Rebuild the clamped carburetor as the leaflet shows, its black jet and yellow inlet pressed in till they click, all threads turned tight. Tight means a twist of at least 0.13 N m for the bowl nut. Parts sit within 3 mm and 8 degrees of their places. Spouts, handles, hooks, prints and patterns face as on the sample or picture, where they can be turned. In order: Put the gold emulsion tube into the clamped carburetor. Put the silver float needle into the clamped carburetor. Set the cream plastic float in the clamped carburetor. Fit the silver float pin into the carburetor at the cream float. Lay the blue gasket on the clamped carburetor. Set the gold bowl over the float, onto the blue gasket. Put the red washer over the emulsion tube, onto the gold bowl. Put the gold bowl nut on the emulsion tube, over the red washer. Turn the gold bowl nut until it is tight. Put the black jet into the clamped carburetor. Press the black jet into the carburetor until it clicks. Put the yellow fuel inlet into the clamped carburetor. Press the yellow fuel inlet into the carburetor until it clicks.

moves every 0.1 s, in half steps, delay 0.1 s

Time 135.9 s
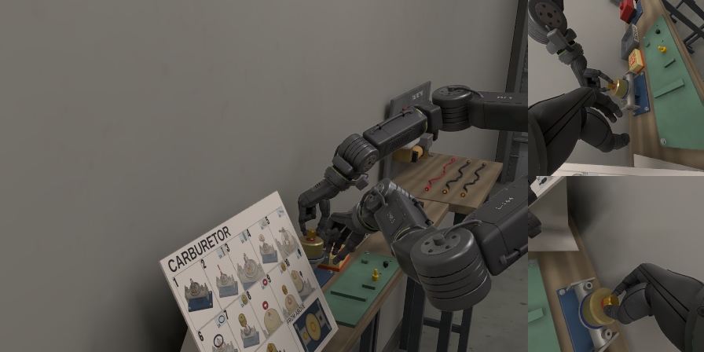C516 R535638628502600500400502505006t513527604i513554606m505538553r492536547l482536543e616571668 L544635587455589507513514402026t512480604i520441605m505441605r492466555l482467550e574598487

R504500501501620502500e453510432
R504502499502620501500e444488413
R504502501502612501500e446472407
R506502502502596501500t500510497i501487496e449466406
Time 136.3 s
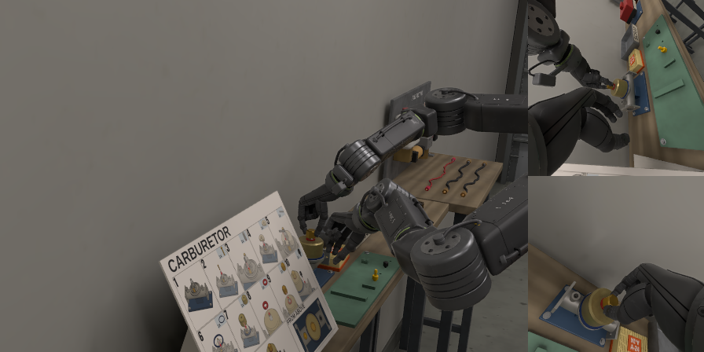C516 R535638628501600499425501566007t514526604i514553606m505538553r492536547l482536543e608570656 L544635587455589507513514402026t512480604i520441605m505441605r492466555l482467550e574598487

R506500502502566501500t500504499i500495499e467466430
R506500502502532499500t500499500i500501500
R506500502502486499500i500501500e498470493 Le499502502
R504500501500444500500t500498500i500502500
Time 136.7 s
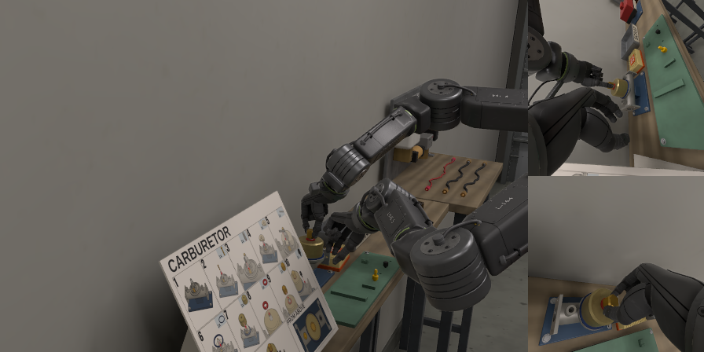C516 R535638628500600499452500588008t513525604i513554606m505538553r492536547l482536543e605566649 L544635587455589507513514402026t512480604i520441605m505441605r492466555l482467550e574598487

R504498501500404500500t500498500i500502500e532484568
R504498501500378500500t500495500i500505500m500500501r500500501l500500501 Le496494499
R504496501500364500500t500493500i500507499m500499505r500500503l500498502
R504496499498358501500t499495500i499505499m500498506r500499503l501498505
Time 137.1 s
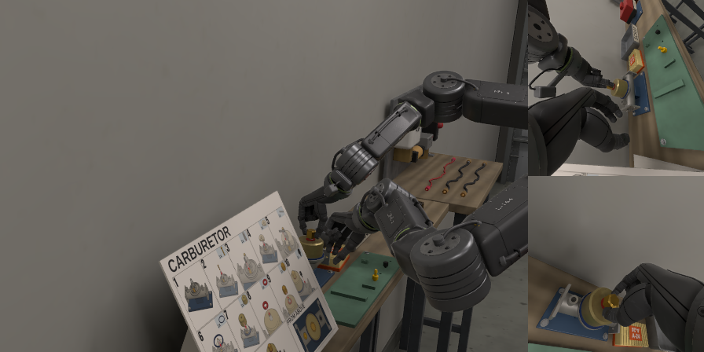C516 R535638628501600500414501551015t513521605i513559606m505537553r492536548l481535543e610561660 L544635587455589507513514402026t512480604i520441605m505441605r492466555l482467550e573598487

R506496500498368501500m500499506r500498505l500499503
R504496501497382503500m500500505r500499504l501498503
R501494502499392504500r500501503l501499502
R498494501498398506500i500499500r500500502l501499502
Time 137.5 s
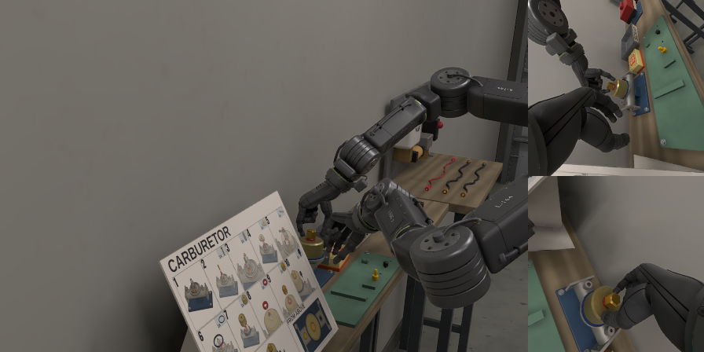C516 R536638628503600501401503488019t513517605i513562605m505536560r492534553l482533547e615561667 L544635587455589507513514402026t512480604i520441605m505441605r492466555l482467550e573597487

R496494501499398504500i500499500
R500496500497398503500l500500501
R502496501497396503500r500500501
R504498499495406503500t500504500i500496500
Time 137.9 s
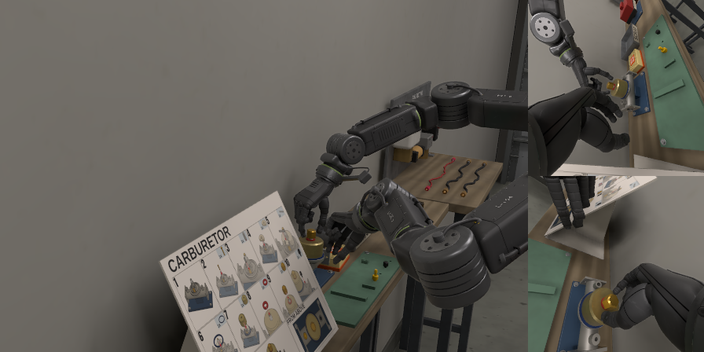C516 R535638628502600502423503436020t513517605i513562605m505536562r492534555l482532549e617571669 L544635587455589507513514402026t512480604i520441605m505441605r492466555l482467550e573597487

R505498497495436503500t500505500i500495500
Rt500505500i500495500
R504498499499490502500t500505500i500495500
R504498499502500501500t500504500i500495500
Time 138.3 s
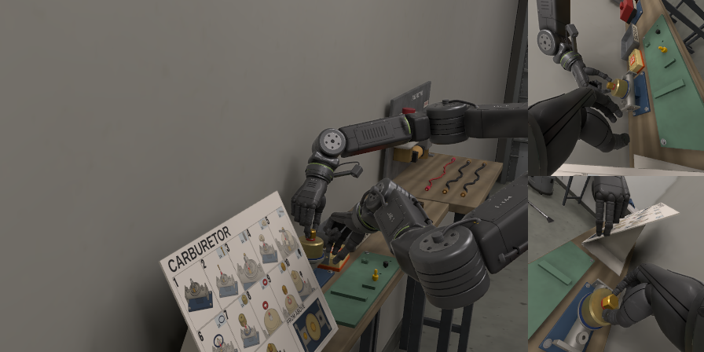C516 R535638628500600500455500410012t513522605i513557605m505536562r492534555l482532550e614579663 L544635587455589507513514402026t512480604i520441605m505441605r492466555l482467550e573597487

R504498501502504501500t500504500i500495500
R504498501500514500500t500505500
R502498501500542500500t500503499i500496499
R504500501500570500500t501508497i502491497m500500499r500500499l500501499
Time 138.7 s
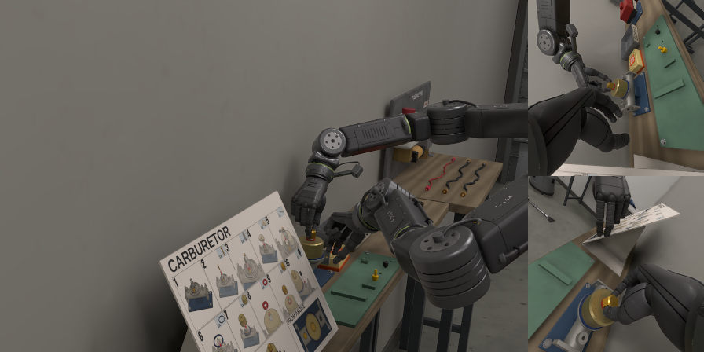C516 R535638628500600500451500413008t513525605i513554606m505536562r492534555l482532550e615578665 L544635587455589507513514402026t512480604i520441605m505441605r492466555l482467550e573597487

R504498501500590500500t501513495i502486495m500500497r500500497l501500498e517442534
R504498499500600500500t501513496l501500498
R506498500498602499500m500500497r500500498l501500498e496428505
R506498500498604501500m500500497r500500498l500500498e495460496 L502500501e499502502
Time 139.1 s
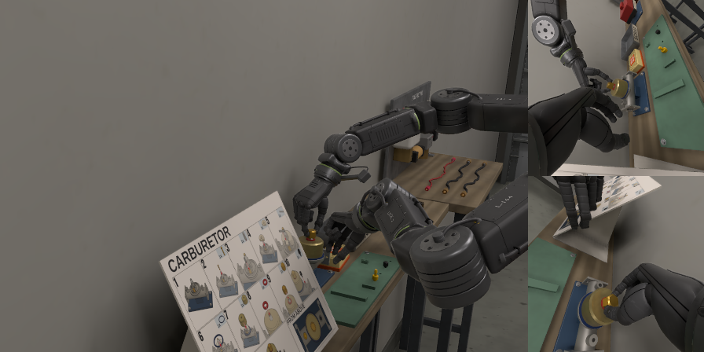C516 R535638628501600502420502441006t513526604i513553605m505536559r492534553l483533548e617570669 L544635587455589507513514402026t512480604i520441605m505441605r492466555l482467550e573597487

R506498500498606501500r500500498l500500498
R504498499499616504500m500500497r500500498l500500498
R502498501499628504500
R502498501501638502500t502510497m500500498r500500498l500501498e458516438
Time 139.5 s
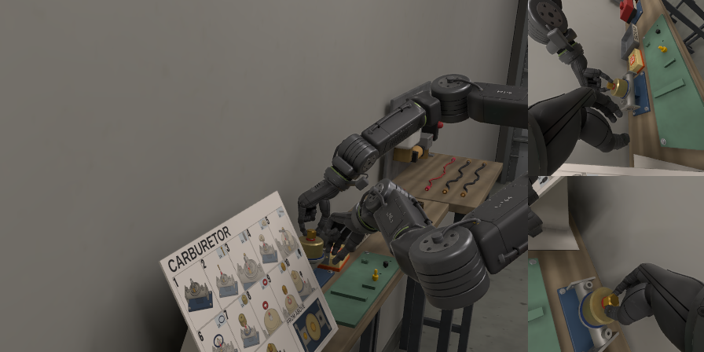C516 R535638628502600500400502505006t512527604i513554605m505536556r492534550l482533545e615566667 L544635587455589507513514402026t512480604i520441605m505441605r492466555l482467550e573597487

R502498501501642502500e446514415
R504498501502634501500m500501498r500501498e443496402
R504498499502618501500t501510497i502488496m500501499e447482397
R504498499502582499500t500504499i500495499r499500500e462480418
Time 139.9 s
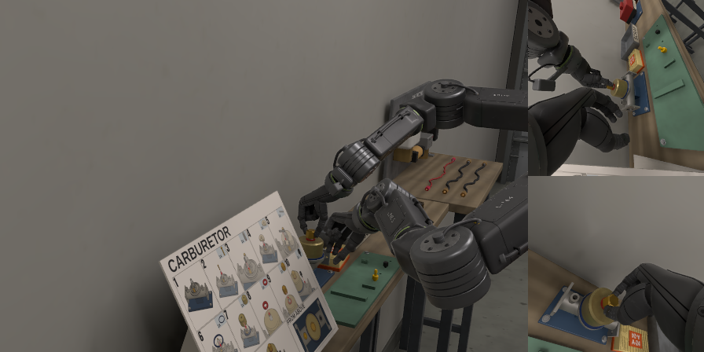C516 R535638628500600499425501566007t513526604i513553605m505537554r492534549l482534544e609567657 L544635587455589507513514402026t512480604i520441605m505441605r492466555l482467550e573598487

Rt500501500i500501500m500499501r500499501e478480448
R506498502502494501500t501500500i500502500
R506498502500450500500t501499500i500502500e512476529
R506498502500408500500t501498500i500502500e530490567
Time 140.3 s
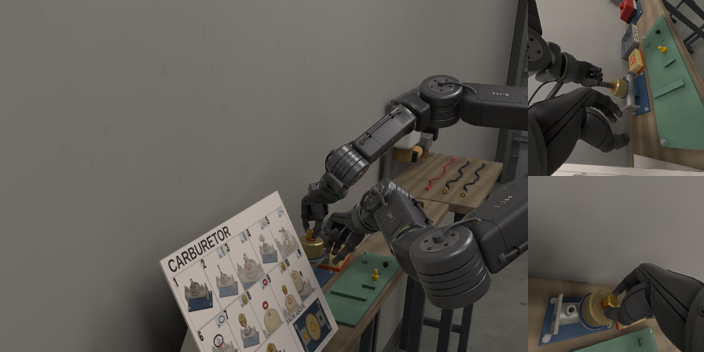C516 R535638628500600500447500585009t513524604i513555605m505536554r492534549l482534544e605562649 L544635587455589507513514402026t512480604i520441605m505441605r492466555l482467550e573597487

R506498502500382500500t500495500i500504500m500500501l500500501e546504591
R504498501500366500500t500494500i500505500m500500504r500500503l500500502
R504496501500358500500t499495500m500500505l500499502
R504496499498366501500m500500505r500499503l500499505e538496555
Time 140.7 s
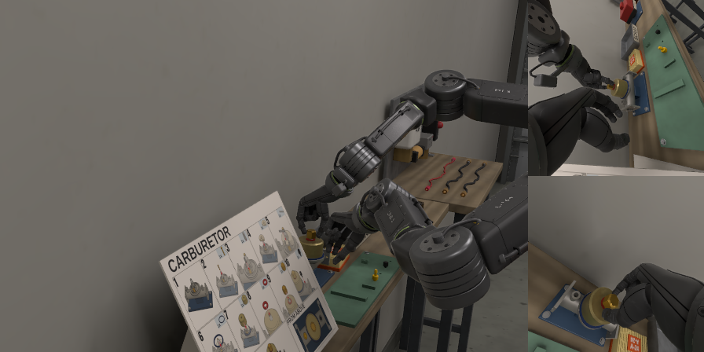C516 R535638628501600500411501545015t513520604i513559605m505536556r492534550l482534544e610562660 L544635587455589507513514402026t512480604i520441605m505441605r492466555l482467550e573597487

R504496501497380503500i500501500m500501504r500500502
R500494500497392503500
R498494501499398504500m500500502r500500502
R498494501498398506500m500500501
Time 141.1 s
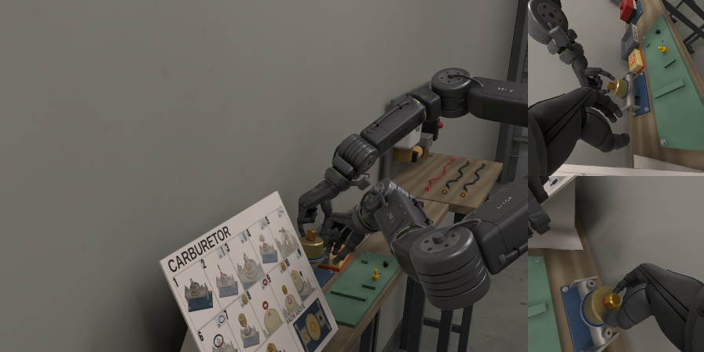C516 R536638628503600501403503475019t513517604i513562605m505537561r492534553l482533549e616562668 L544635587455589507513514402026t512480604i520441605m505441605r492466555l482467550e573598487

R499496502496396505500l500500501
R501498502497396503500r499500501
R504498499495404503500
R505498497495432503500
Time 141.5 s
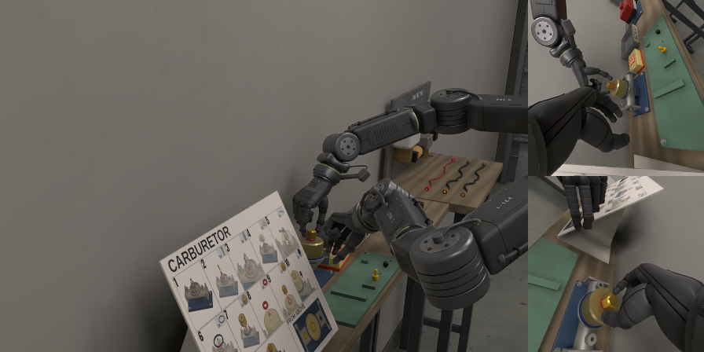C516 R535638628501600502432502427019t512517604i513562605m505536562r492533555l482533550e617574668 L544635587455589507513514402026t512480604i520441605m505441605r492466555l482467550e573598487

hold
R504498499
hold
hold
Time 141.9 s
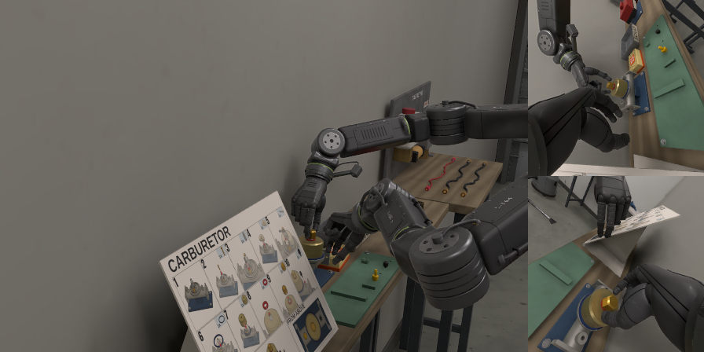C516 R535638628500600500456500410019t512517604i513562605m505536562r491533555l482533550e614579663 L544635587455589507513514402026t512480604i520441605m505441605r492466555l482467550e573598487

hold
R504500501502504501500t500505500i500495500
R502500501500510500500
R504500501500512500500t500505500i500495500
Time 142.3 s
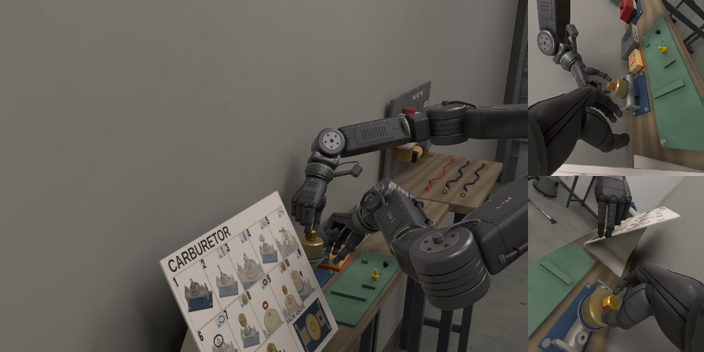C516 R535638628500600500456500410018t512518604i513561605m505536562r491533555l482533550e614579663 L544635587455589507513514402026t512480604i520441605m505441605r492466555l482467550e573598487

R504498499500510500500t500504500i500495500
R504498499500508500500t500504500i500495500
R502498501500512500500t500504500i500495500
R501498502502536501500t500500499i500498500
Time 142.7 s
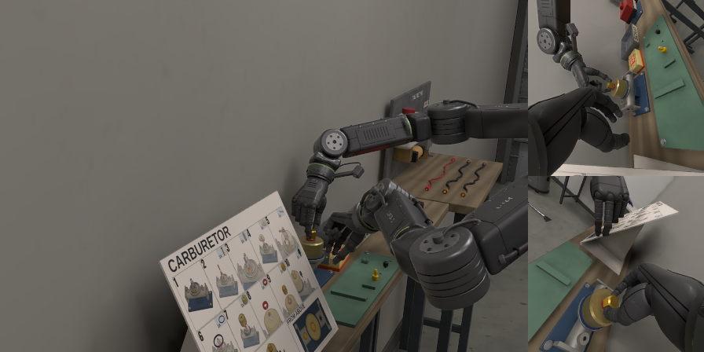C516 R535638628500600500451500413009t513524604i513555606m505536562r491533555l482533550e615579665 L544635587455589507513514402026t512480604i520441605m505441605r492466555l482467550e573598487

R504498501502562499500t501505498i501494498l501500499
R504498501500586500500t501510497i502488496m500500497r500500498l501500498
R506498500500598500500t501513497i502486495e504422516
R506500500498604501500r500500497l501500498e500436506 Le500498500
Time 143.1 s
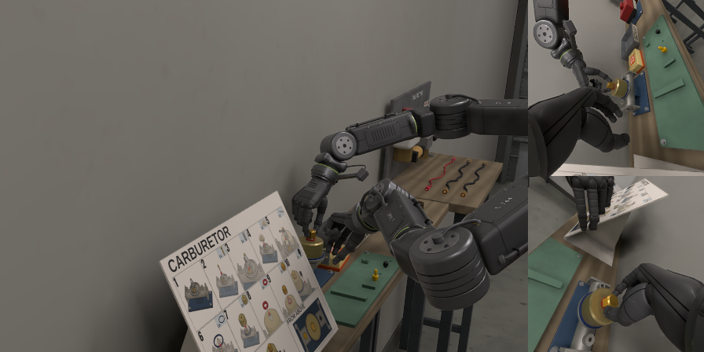C516 R535638628501600502428502431007t513525604i513554605m505537561r491533555l482533549e617575669 L544635587455589507513514402026t512480604i520441605m505441605r492466555l482467550e573598487

R507498498498608501500m500500497l501500498e495464496 Le499498504
R504498499498614501500t501511497r500500498
R502498499499624504500t501510497m500500497r500500498l500500498
R502498501501634504500t502509497m500500497r500500498l500500498e466512452
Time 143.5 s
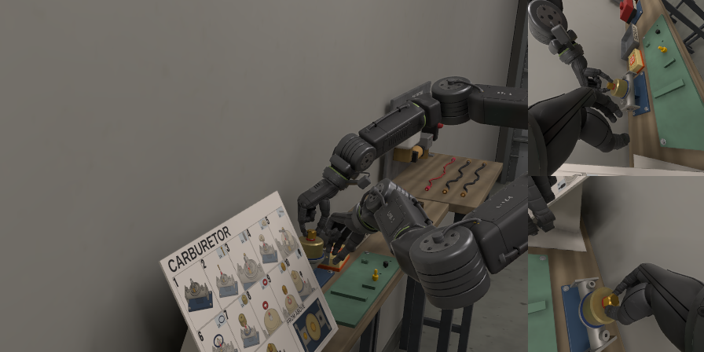C516 R535638628502600500400502492006t512527604i512555605m506537557r491533552l483533547e616567668 L544635587455589507513514402026t512480604i520441605m505441605r492466555l482467550e573597487

R502498501501640504500
R502498499501638502500m500500498r500501498l500501498e443510410
R504498499502628501500e445492403
R504498499502610501500t501509498i502490497e448478399
